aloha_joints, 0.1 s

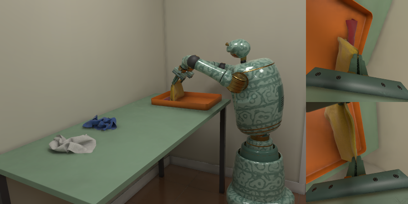R joints 104 31 -73 92 94 -108 1, 675 -158 151, 58 -2 -81, 81 0 58, 3. L joints 130 1 -110 70 109 -79 4, 677 -23 159, 58 0 -81, 81 0 58, 3. Torso joints 202. Base. Camera -319 1911 548, 51 -82 -24, -85 -52 -5
[2.272, 0.016, -1.928, 1.220, 1.910, -1.385, 0.068, 0.03, 1.822, 0.543, -1.271, 1.602, 1.632, -1.884, 0.018, 0.03, 0.202, 0.000, 0.000, 0.000]

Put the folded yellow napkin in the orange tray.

[2.272, 0.035, -1.959, 1.324, 1.850, -1.357, 0.167, 0.04, 1.781, 0.581, -1.288, 1.697, 1.588, -1.867, 0.072, 0.05, 0.202, 0.000, 0.000, 0.000]
